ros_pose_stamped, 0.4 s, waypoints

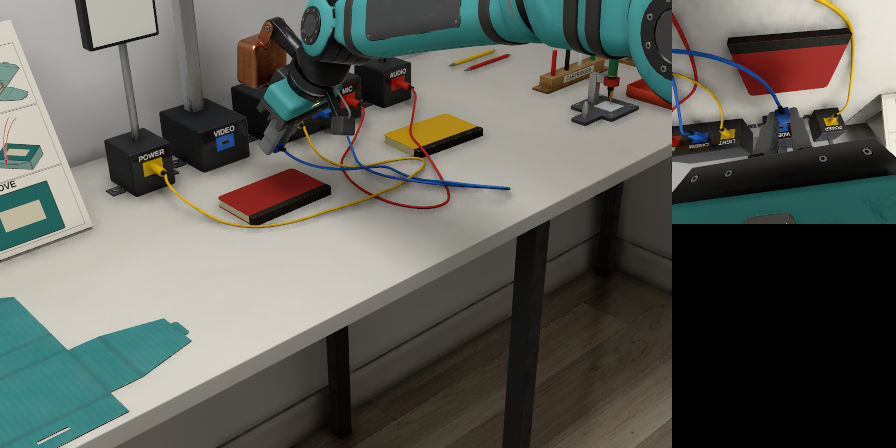R 867 1 82, 55 16 -82, -27 96 1, 17. Camera -158 626 600, 72 -51 -48, -59 -80 -3
pose: {position: {x: 0.8672, y: 0.0011, z: 0.0817}, orientation: {x: -0.127, y: 0.946, z: 0.043, w: 0.294}}
gripper: {position: 0.0170}

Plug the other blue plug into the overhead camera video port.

pose: {position: {x: 0.9142, y: 0.0014, z: 0.0503}, orientation: {x: -0.032, y: 0.952, z: 0.012, w: 0.303}}
gripper: {position: 0.0088}
